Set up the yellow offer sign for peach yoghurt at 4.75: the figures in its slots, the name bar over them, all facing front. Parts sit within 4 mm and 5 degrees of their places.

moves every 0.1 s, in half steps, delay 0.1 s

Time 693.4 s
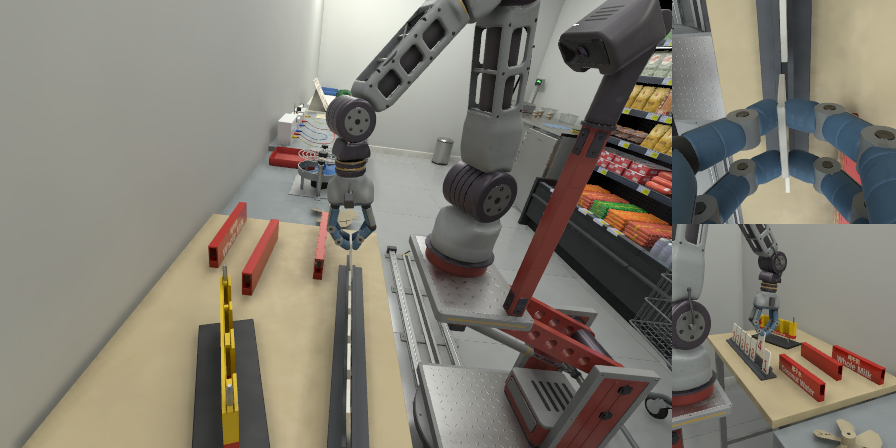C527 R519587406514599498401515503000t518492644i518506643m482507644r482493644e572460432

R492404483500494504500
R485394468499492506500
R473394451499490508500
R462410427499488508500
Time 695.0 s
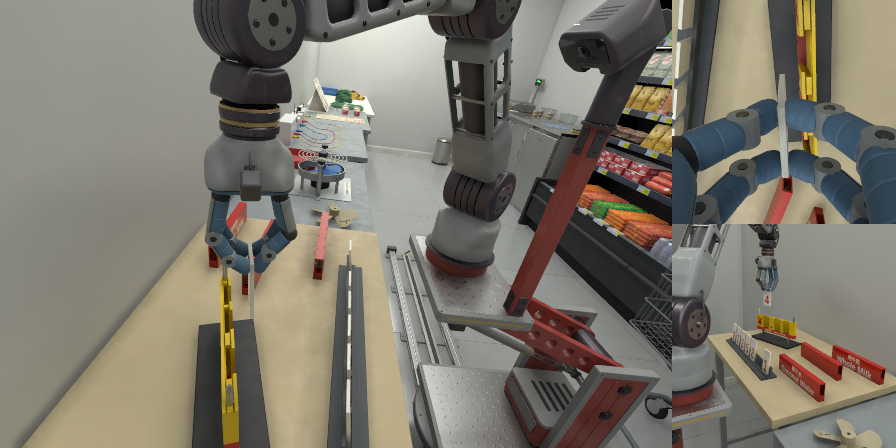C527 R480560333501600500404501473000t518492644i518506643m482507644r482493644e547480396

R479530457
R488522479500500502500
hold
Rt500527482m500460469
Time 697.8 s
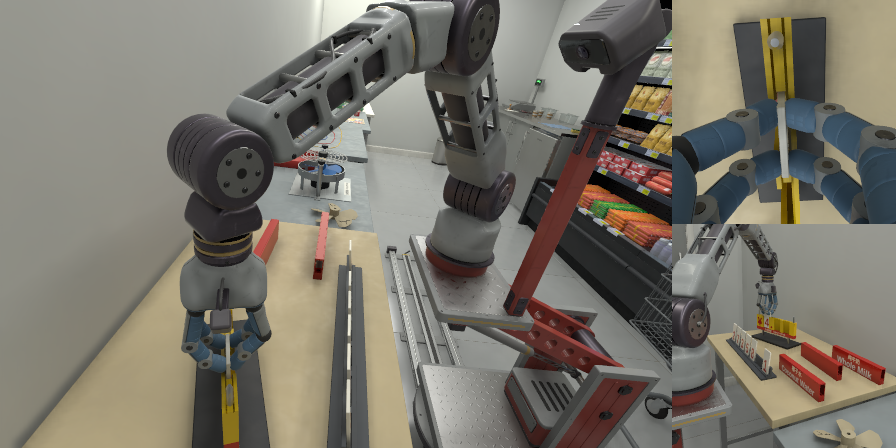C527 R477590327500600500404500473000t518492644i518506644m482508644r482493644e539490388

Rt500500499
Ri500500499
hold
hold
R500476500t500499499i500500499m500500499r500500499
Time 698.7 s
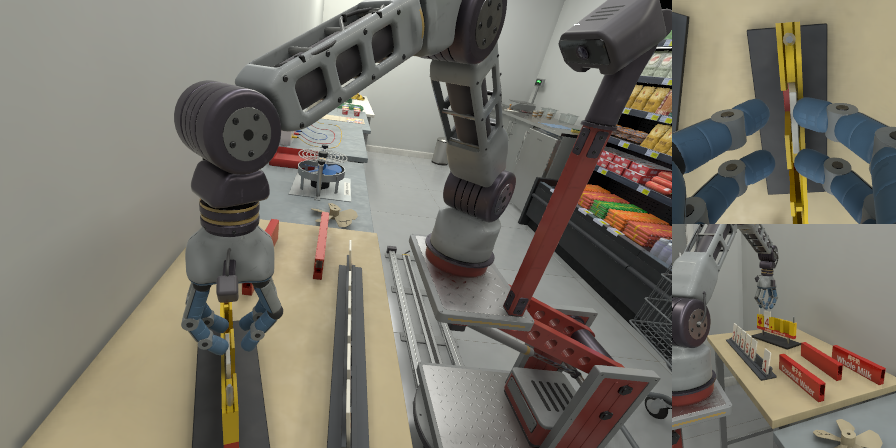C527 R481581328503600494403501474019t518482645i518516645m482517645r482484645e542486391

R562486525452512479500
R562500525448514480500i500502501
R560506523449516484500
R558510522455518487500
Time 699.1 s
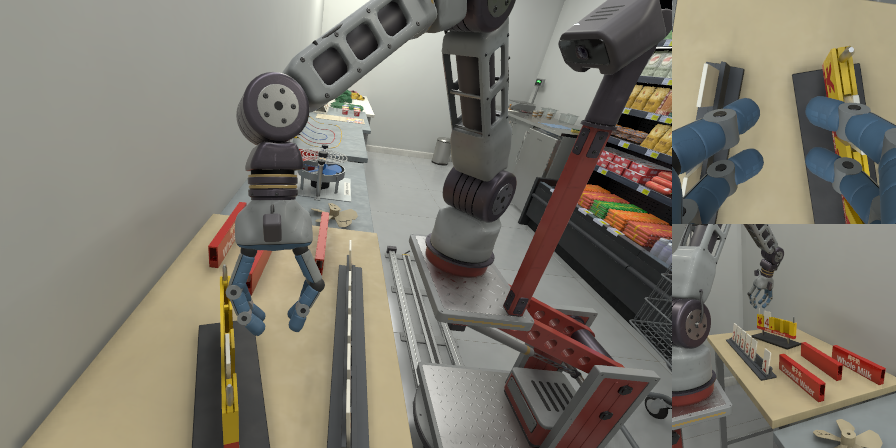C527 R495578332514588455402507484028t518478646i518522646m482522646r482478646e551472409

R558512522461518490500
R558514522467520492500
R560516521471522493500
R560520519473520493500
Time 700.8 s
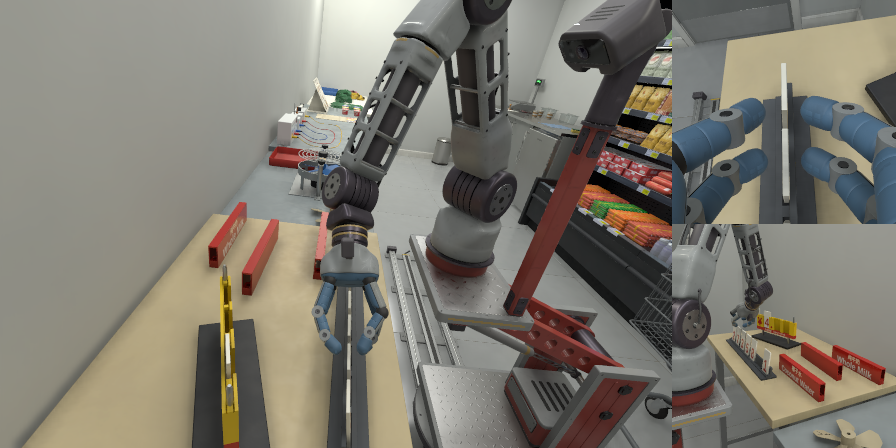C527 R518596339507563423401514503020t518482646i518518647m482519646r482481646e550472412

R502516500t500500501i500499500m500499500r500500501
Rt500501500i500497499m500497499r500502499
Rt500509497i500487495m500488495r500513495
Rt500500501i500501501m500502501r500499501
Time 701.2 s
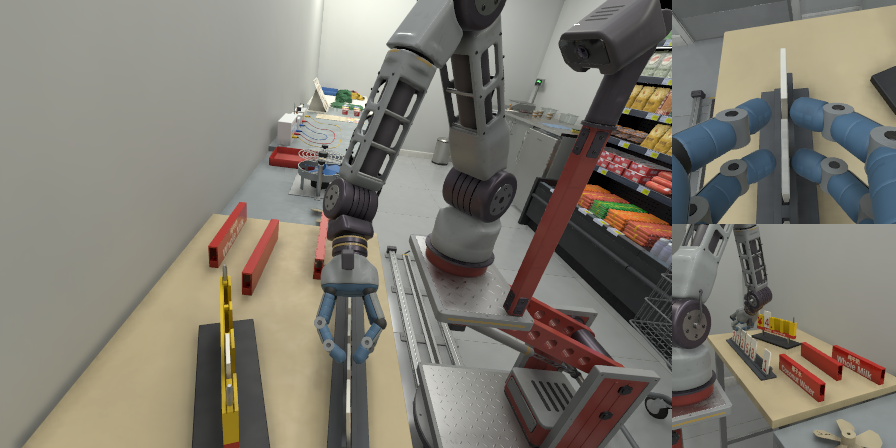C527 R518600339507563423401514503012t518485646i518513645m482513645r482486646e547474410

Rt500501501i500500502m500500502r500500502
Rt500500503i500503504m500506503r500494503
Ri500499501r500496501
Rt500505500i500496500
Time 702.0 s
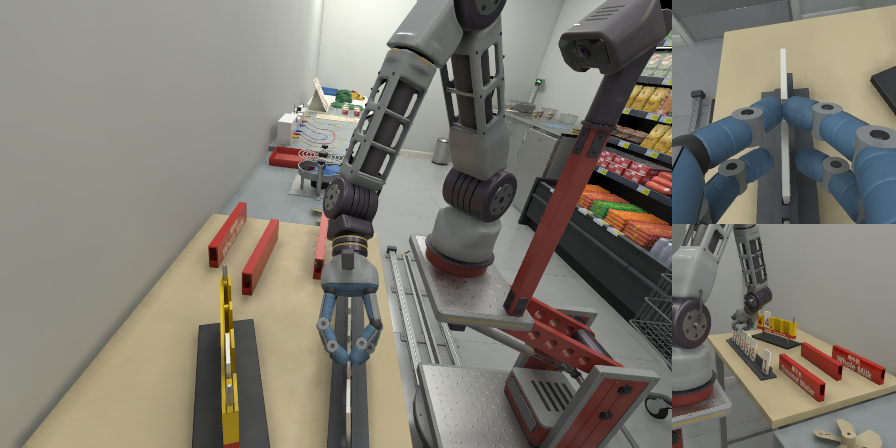C527 R518599339507563423401514503000t518493647i518507647m482515647r482485646e547474410

R500494500t500518490i500475485m500474488r500526488
R498486500t500509495i500486492m500488495r500512495
R496474500t500502499i500496498m500498500r500501500
R494462501t500500499i500498499m500499500r500501500
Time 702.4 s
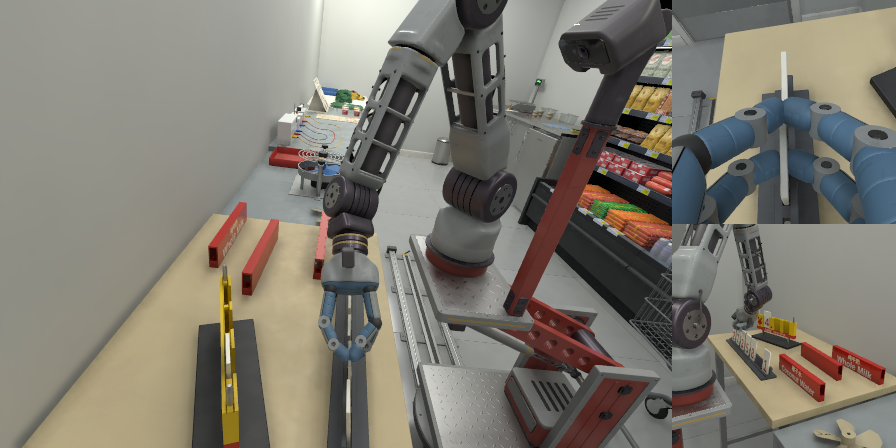C527 R518598339507563423401514503000t518495646i518505646m482507645r482492644e548473410

R494454501r500501500
R494456499
R496474500
R498490500
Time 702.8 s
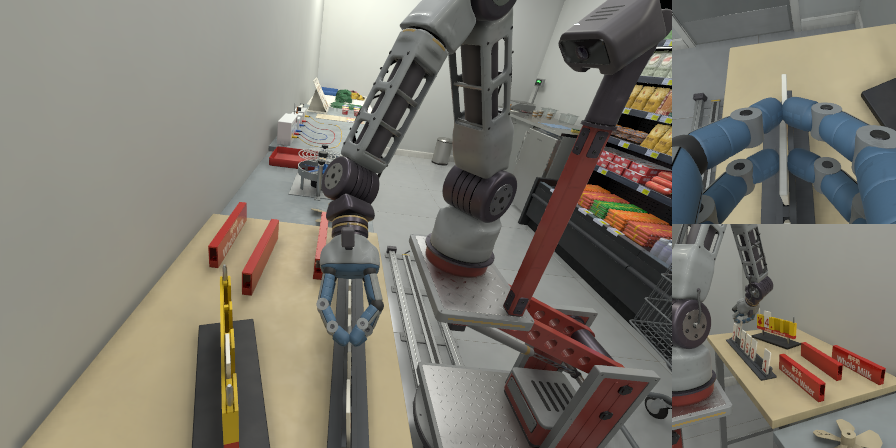C527 R517590339507563423401514503000t518493646i518506646m482509645r482490645e554469415

hold
hold
hold
hold
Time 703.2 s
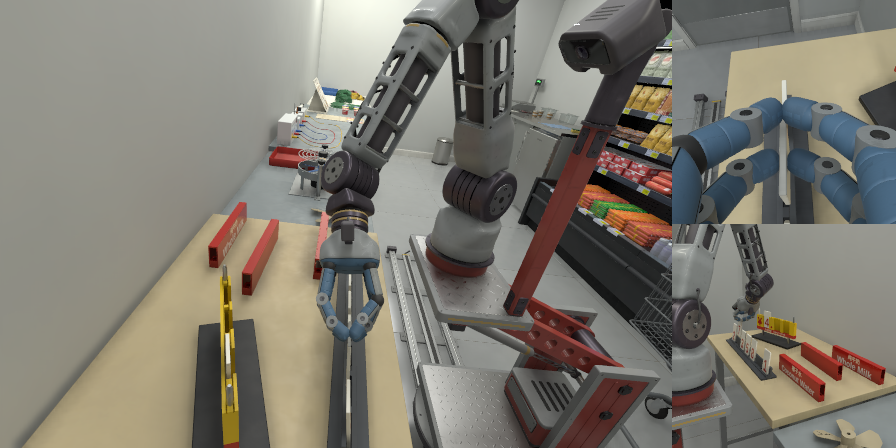C527 R517588339507563423401514503000t518493646i518506646m482509645r482490646e555469415

hold
hold
hold
R494474501500498500500
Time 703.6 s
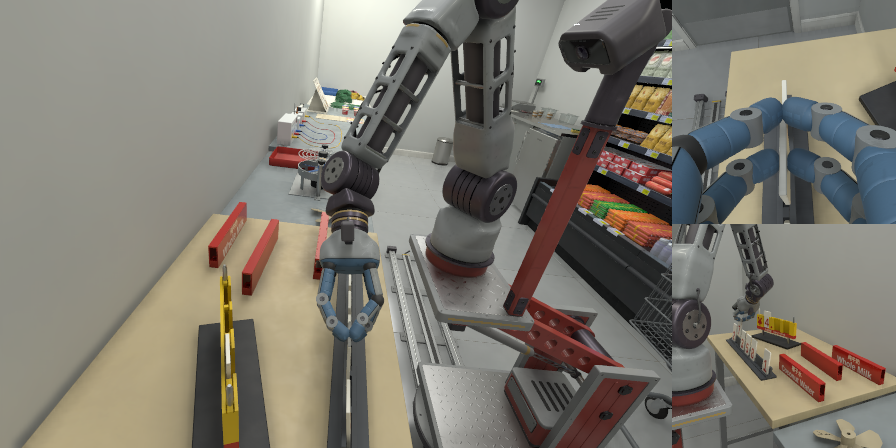C527 R517588339507563423401514503000t518493646i518506646m482509645r482490646e555469415

R482448502500496502500
R461432504497490506500
R439430505495484508500
R415432509495478508500
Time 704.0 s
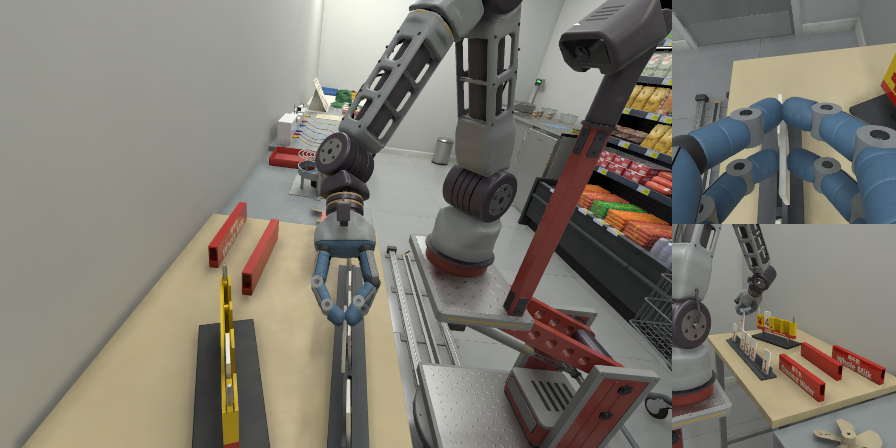C527 R513579340508563423401512499000t518493646i518506646m482509645r482490646e558466419

R400440509497474508500t500503499
R394450509499474508500
R398454509503476506500
R407462508504478504500
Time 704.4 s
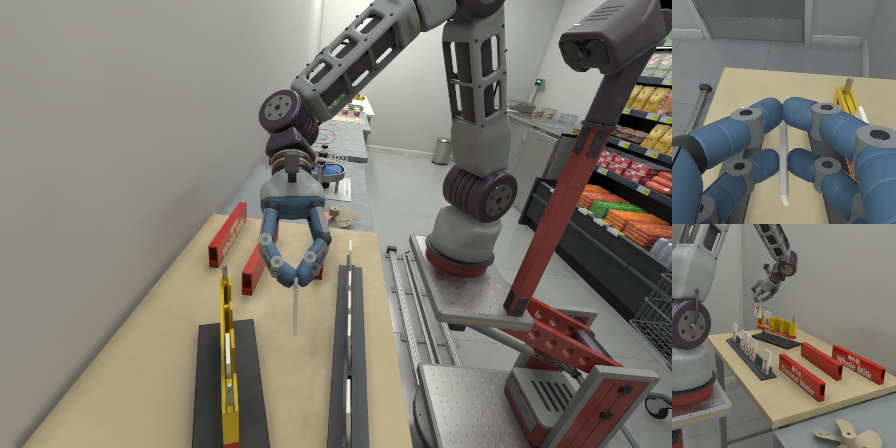C527 R493566342518562424402506482000t518493646i518506646m482509645r482490646e550470421

R417470507502482504500
R431488504502490504500
R449504504500496502500
R474508501
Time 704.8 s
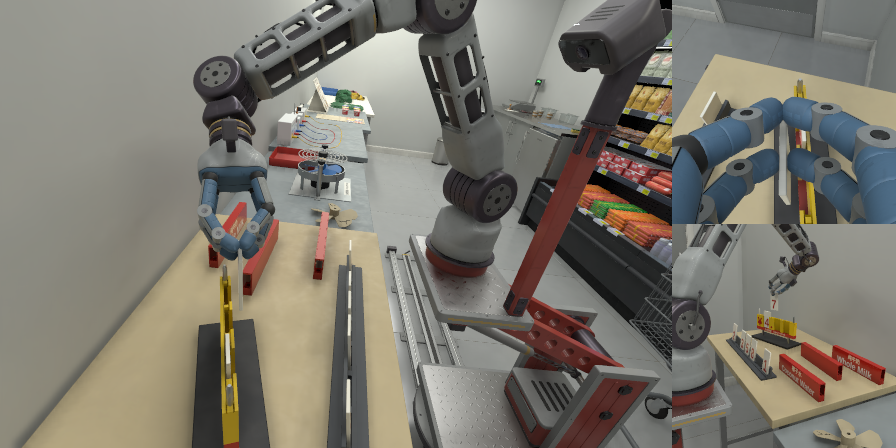C527 R475560343526564428405504469000t518493646i518506646m482509645r482490646e537477419

hold
hold
R500500500
hold
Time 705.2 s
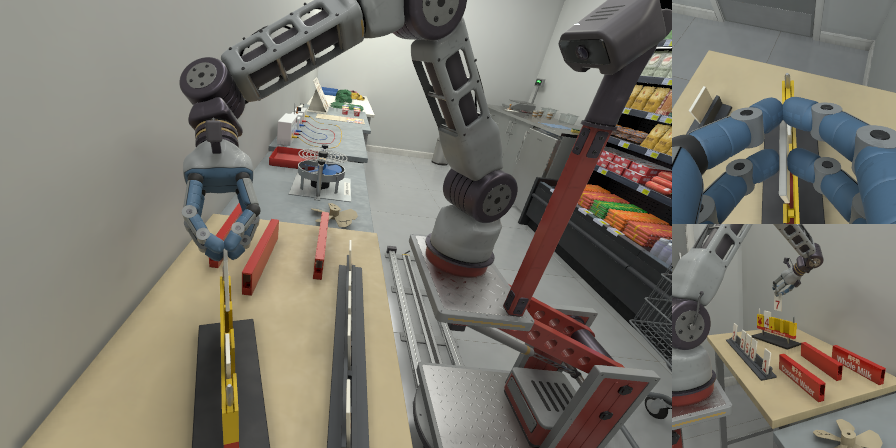C527 R472561344527564428405504469000t518493646i518506646m482509645r482490646e534479419

hold
hold
R500516500500498502500
R498532500500496502500
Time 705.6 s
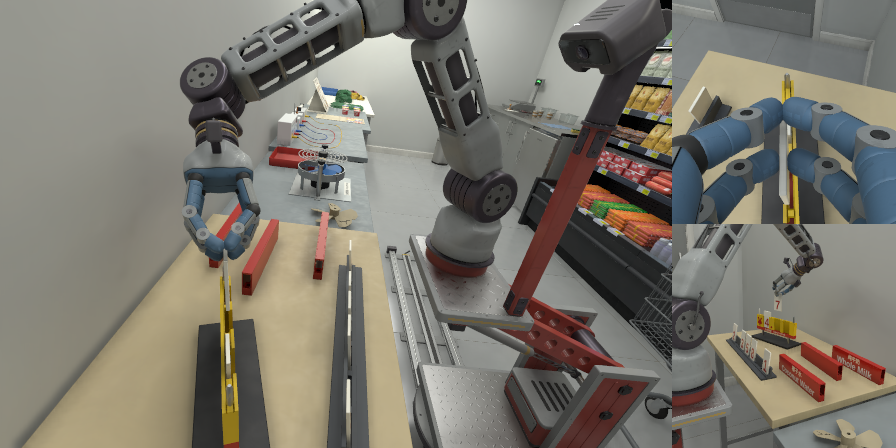C527 R472561344526564428405504469000t518493646i518506646m482509645r482490646e534479419

R498540500
R498538500
R500532500
R500528500
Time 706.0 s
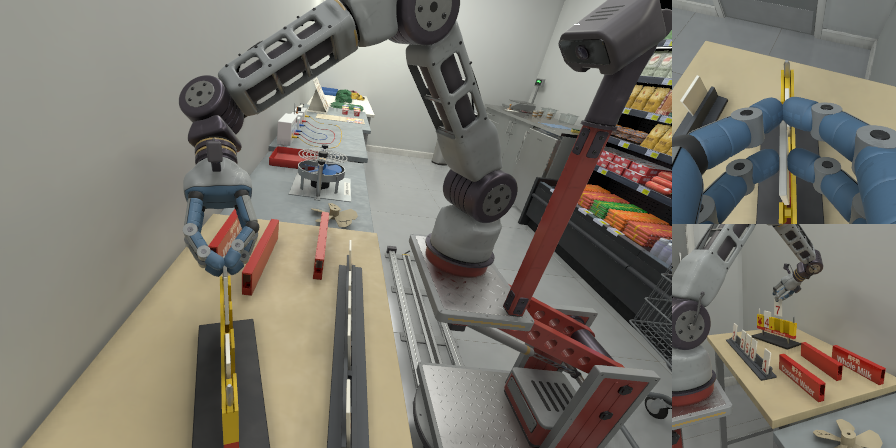C527 R472568344527564428406503467000t518493646i518506646m482509645r482490646e531481418

R500526502496500500500t500502499
R497528506494500499500
R497536506494500497500
R500542504496500498500
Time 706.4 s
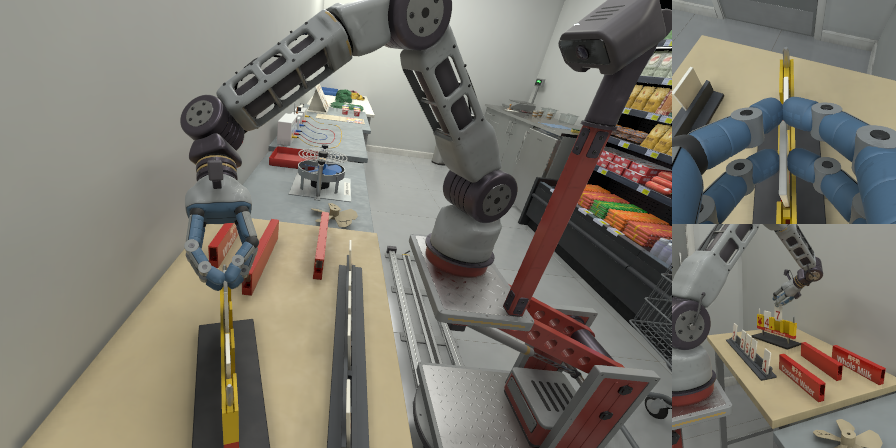C527 R472574344527562427406503467000t518493646i518506646m482509645r482490646e529484417

R500546502498500500500
R500540500
R500534500
R500522500
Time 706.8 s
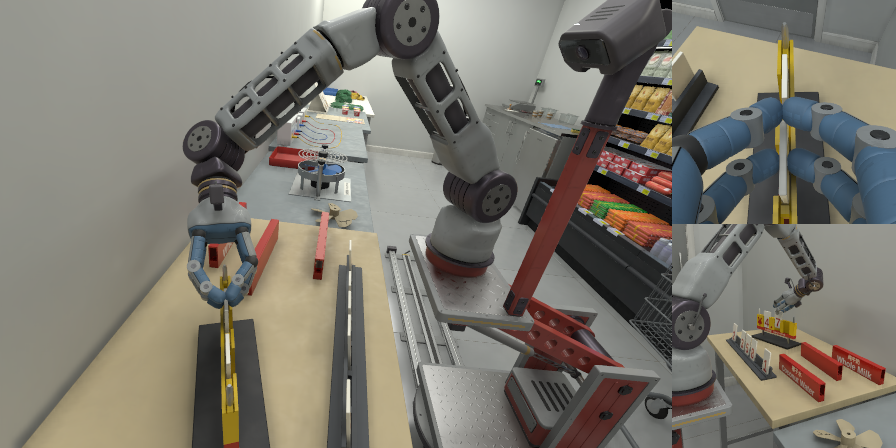C527 R471584344528561426406503467000t518493646i518506646m482509645r482490646e524488416

R500512500
hold
hold
hold
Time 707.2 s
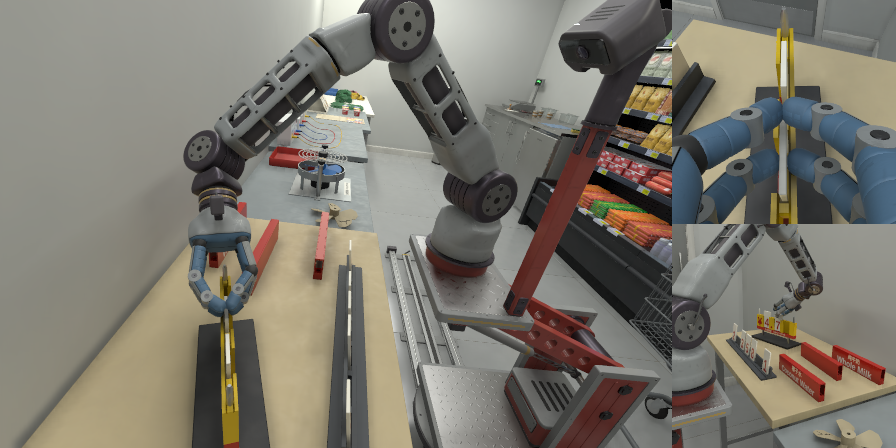C527 R471586345528561426406503467000t518493646i518506646m482509645r482490646e523489416

Rt500501499i500498499m500499500
Rt500497500i500503500m500502500r500499500
Rt500492501i500509501m500505501r500496501
Rt500491501i500510501m500506501r500495501
Rm500505501
Rt500497500
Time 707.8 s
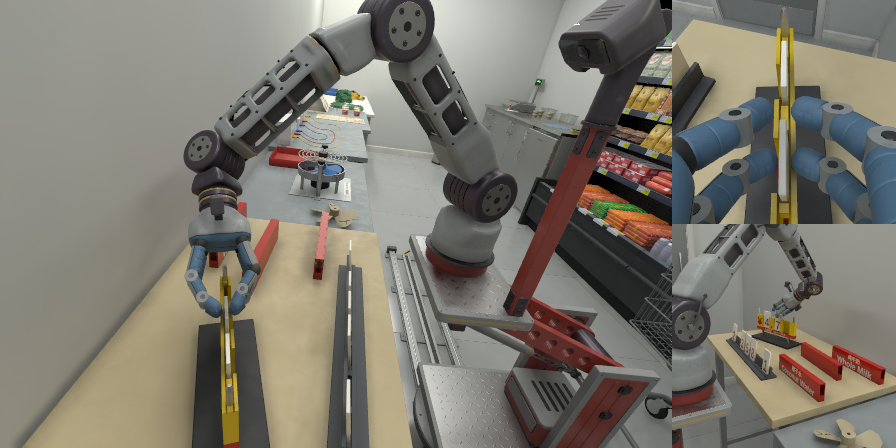C527 R471587345528561426406503467015t518484647i518515647m482514646r482486646e523489416

Ri500501500
Rt500501500
Ri500499500
hold
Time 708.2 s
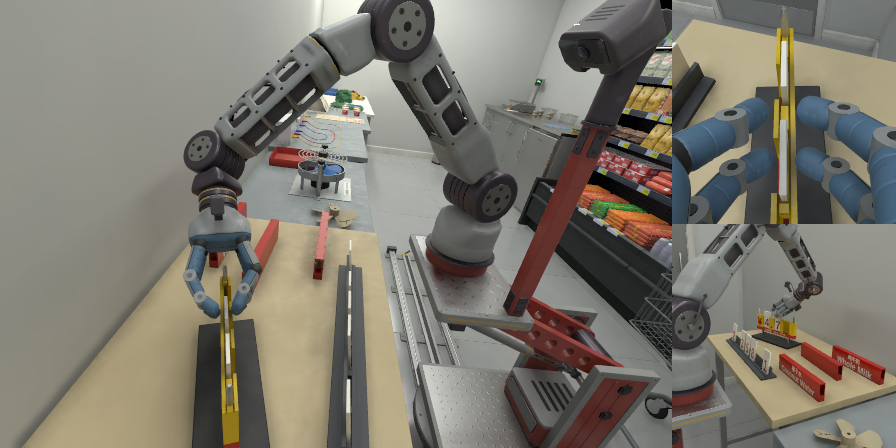C527 R471587345528561426406503467016t518484647i518516647m482515647r482485646e523489416

hold
hold
R500476500t500497500i500503500m500504500r500496500
R504454502t500493500i500507500m500507500r500493500
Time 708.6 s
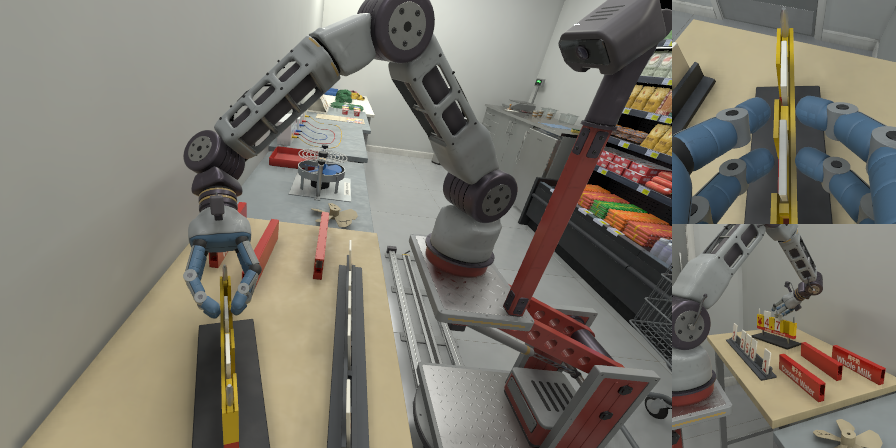C527 R471586345528561426406503467015t518485647i518515647m482515647r482485646e523489416

R523444515500504500500m500507500r500493500
R545450527500508498500
R568466540500514498500
R583492549500520496500
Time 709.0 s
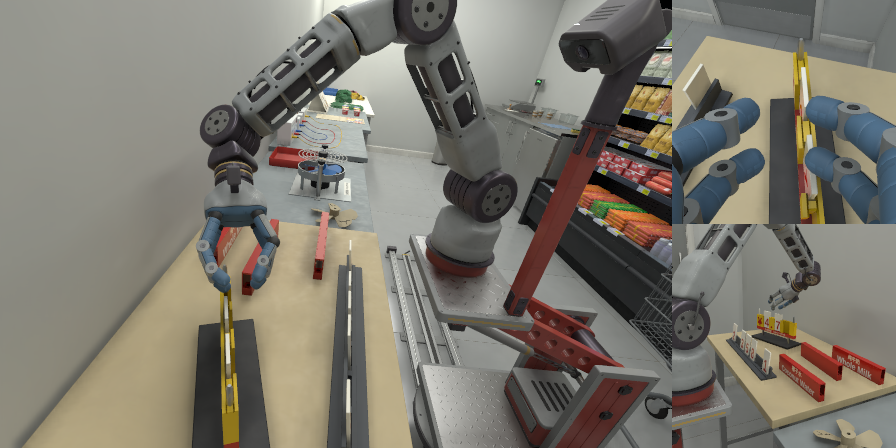C527 R478575348525561424404503471028t518478647i518522647m482522647r482478647e531481419

R592508556500522496500
R596518559503524494500
R600522559505524492500
R602522560507524491500
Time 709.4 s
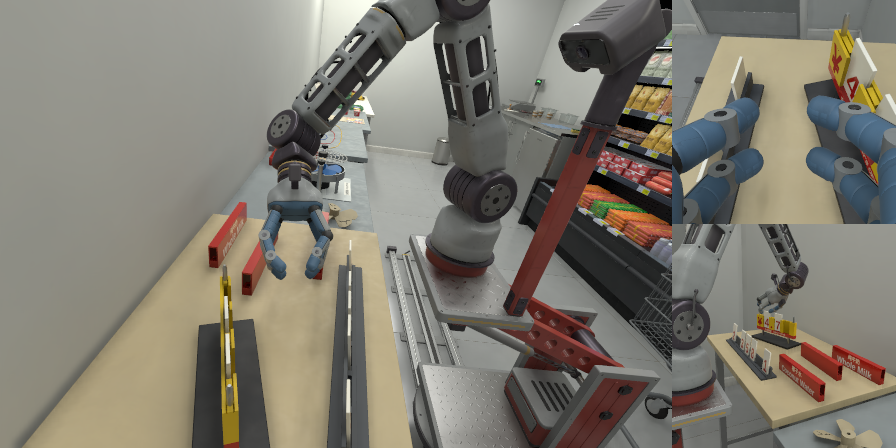C527 R497577360513561422401507488029t518478647i518522647m482522647r482478647e547470427

R594528557507520489500
R579534547505514490500
R551544532505508494500
R528546517
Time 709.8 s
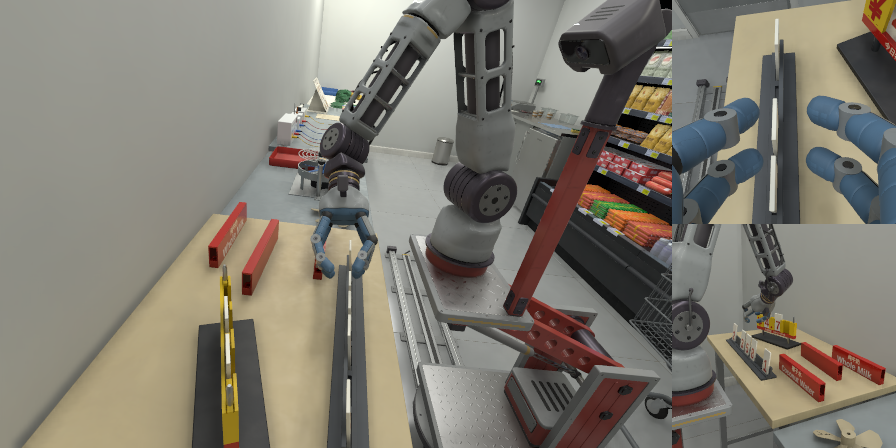C527 R516584371507563423401513502029t518478647i518522647m482522647r482478647e560464432

R511534505502500498500
hold
hold
R498500500
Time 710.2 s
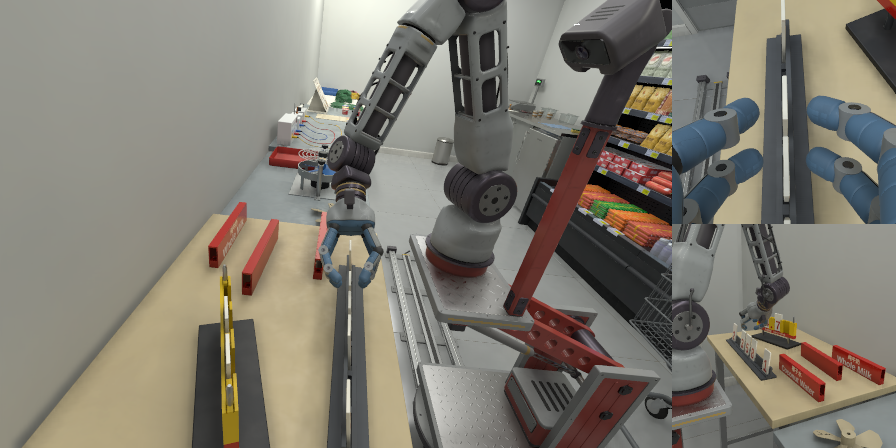C527 R518589373507564423401514503029t518478647i518522647m482522647r482478647e556465431

R498502500t500502500i500497500m500498500r500502500
R500512498498500498500t500505500i500495500m500495500r500505500
R502524498t500508498i500488497m500489497r500511497
R504534498t500501500i500498500m500499500r500501500
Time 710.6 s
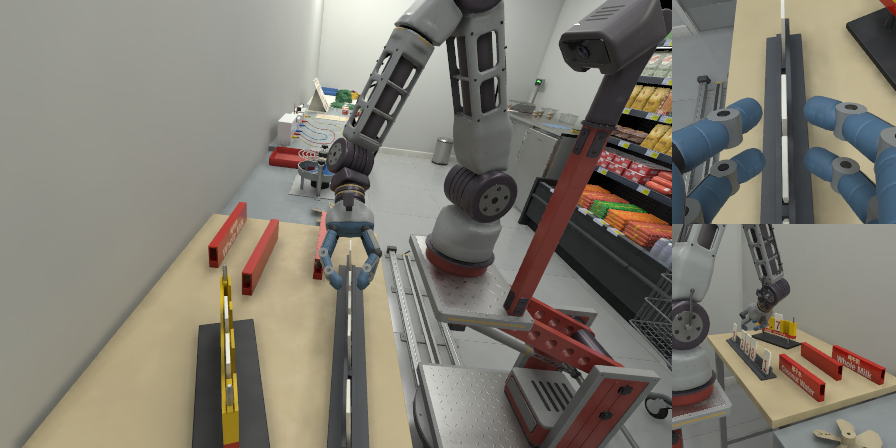C527 R518591372507563423401515503023t518481647i518519647m482520647r482480647e555466431

R506538499t500502500i500498500m500498500r500501500
R506536499t500506498i500492497m500493498r500507498
R504528500t500518492i500475488m500476489r500524489
R502514500t500500501i500501501m500500501r500501501
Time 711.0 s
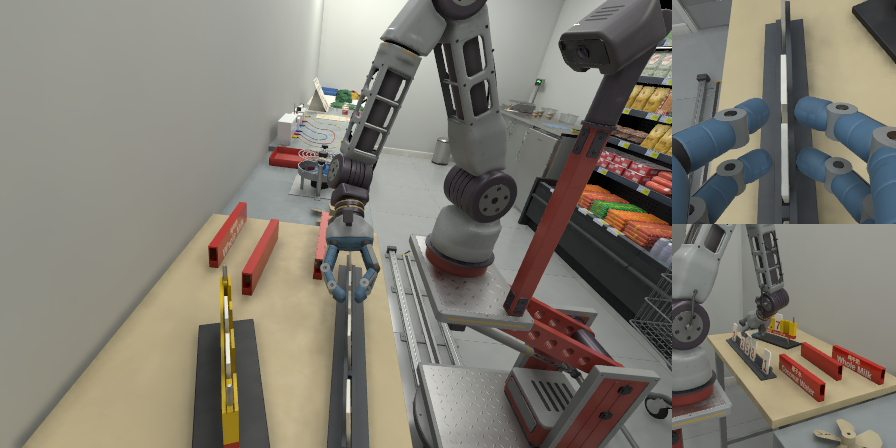C527 R519598372507563423401515503010t518486645i518512645m482513645r482487645e547470429

Rr500494503
Rm500509504r500491504
Rt500499501i500502502m500503502r500497502
Rt500505500i500495500m500496500r500503501
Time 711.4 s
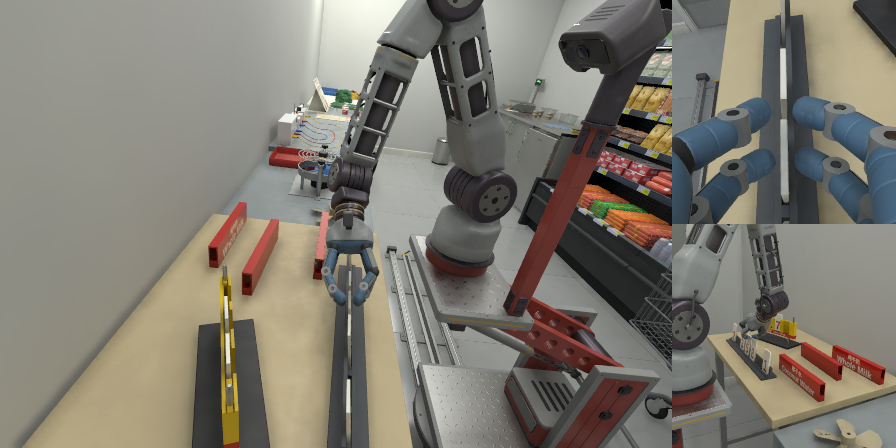C527 R519599372507563423401515503014t518485647i518514647m482515647r482485646e545471428

Rt500506500r500505500
Rt500506500i500494500m500494500r500506500
Rt500505500i500495500m500495500r500506500
Rt500505500i500495500m500495500r500506500
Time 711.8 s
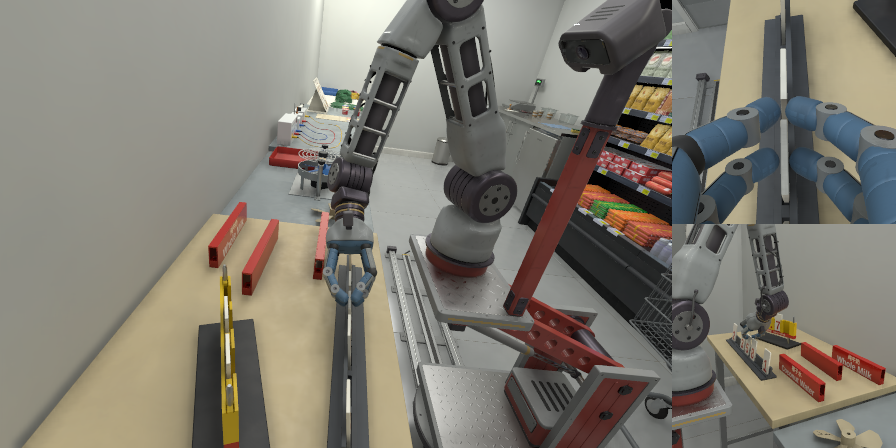C527 R519599372507563423401515503002t518491647i518508647m482510647r482489647e545471428

Rt500504500m500494500r500506500
R498494500t500508496i500488494m500487494r500513494
R498488500t500512493i500482490m500481490r500519490
R496474500t500504497i500492496m500492495r500508495
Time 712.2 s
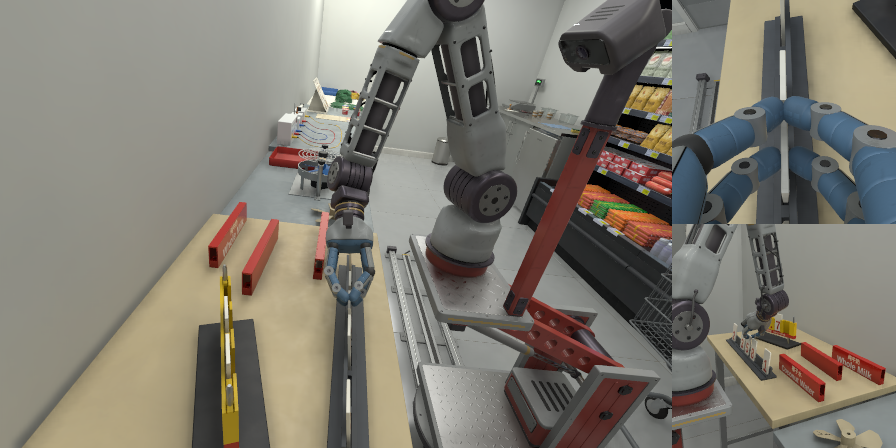C527 R519599372507563423401515503000t518494647i518506647m482508647r482492648e545470429

R494462501t500502498i500496498m500495497r500505497
R494454501t500501499i500497498
R494458499m500495498
R496472500
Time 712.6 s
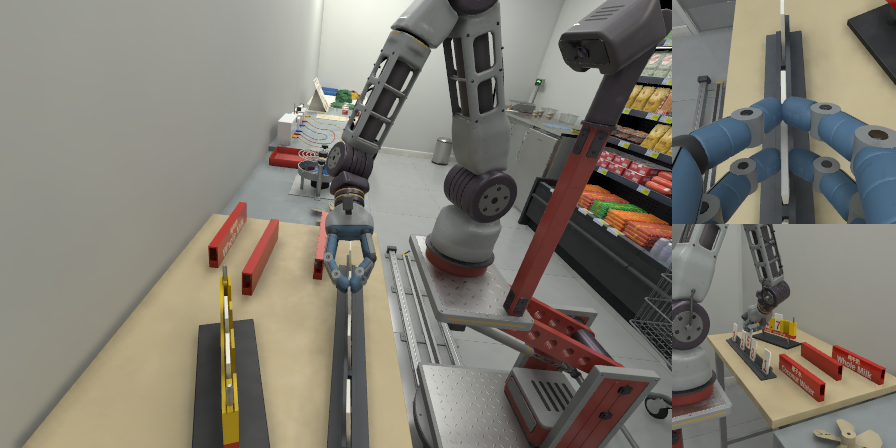C527 R518591372507563423401515503000t518493646i518506646m482509647r482491647e553467431

hold
hold
hold
hold
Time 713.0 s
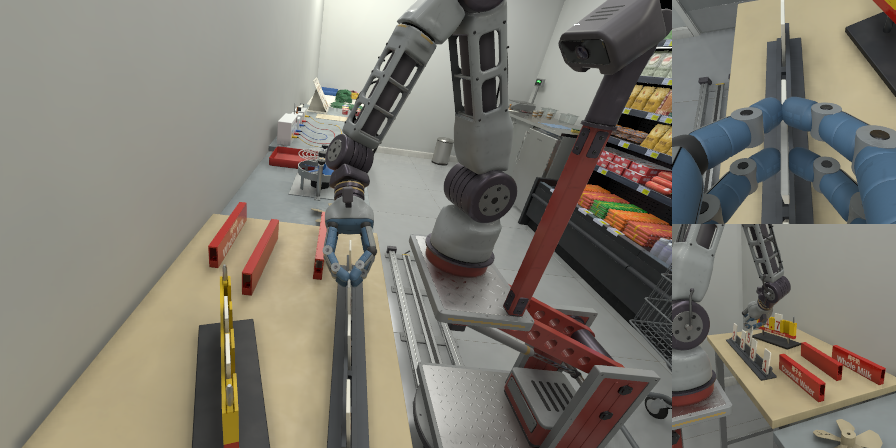C527 R518588372507563423401515503000t518493646i518506646m482509647r482491647e556465432

R490472497
R477444493500496502500
R453428487497488508500
R426428480495482510500
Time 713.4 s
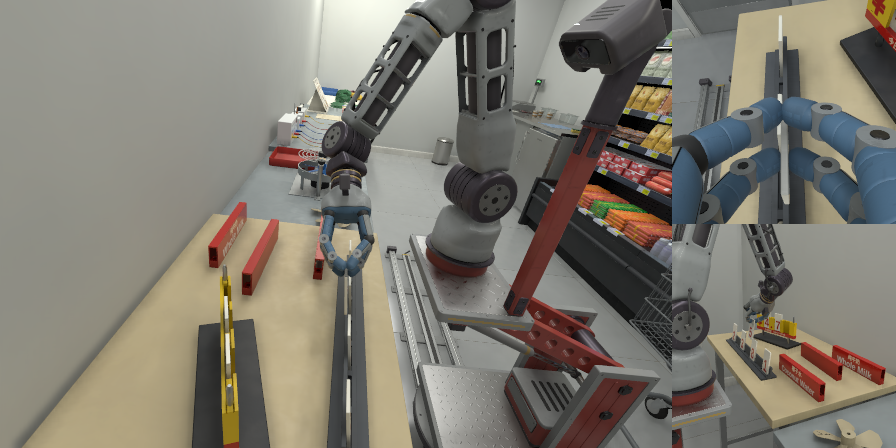C527 R514581371508563423401513500000t518493646i518506646m482509647r482491647e560464433

R402434475495478510500
R390442472497476510500
R387452469501476508500
R391458470501476508500
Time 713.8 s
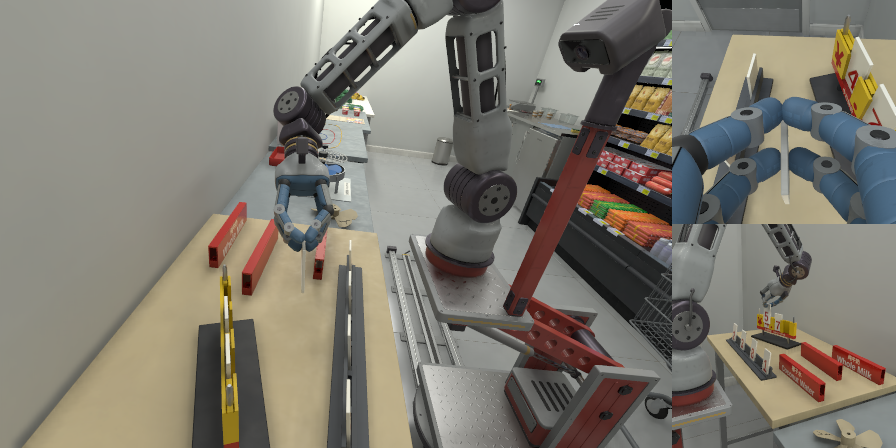C527 R494567366517562424402506484000t518493646i518506646m482509647r482492647e555466431

R397464471501478506500
R408470474499484506500
R426486478500490504500
R443504484
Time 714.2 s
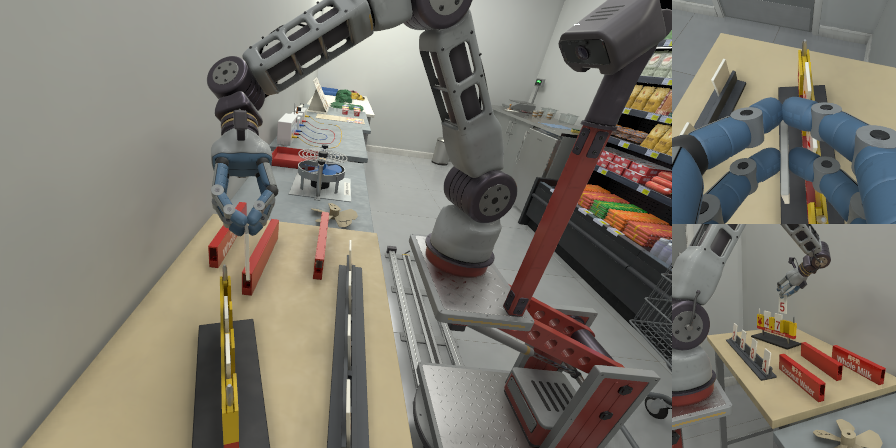C527 R473560360525564427405502469000t518493646i518506646m482509647r482492647e539474427

R469508491498498502500
hold
hold
hold
